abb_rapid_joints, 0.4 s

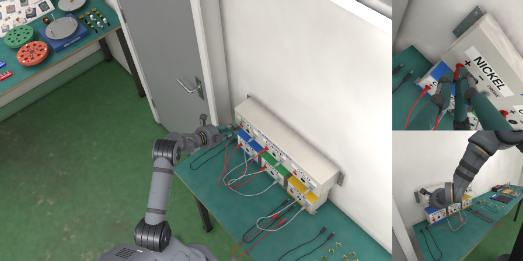R joints -11 61 61 87 73 -46 70, 492 -553 1011, 2 -88 -48, 1 -48 88, 15. Torso joints 842. Base. Camera -430 100 2564, 53 -27 -80, -60 -79 -14
MoveAbsJ [-10.9,60.7,60.5,86.7,72.6,-45.9,69.5], vmax, fine, tool0;
g_MoveTo 14.5;
Set_torso [841.7];
Set_base [0.0,0.0,0.0];

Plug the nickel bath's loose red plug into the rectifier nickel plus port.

MoveAbsJ [-9.5,60.0,61.5,84.9,72.5,-45.9,69.1], vmax, fine, tool0;
g_MoveTo 0.0;
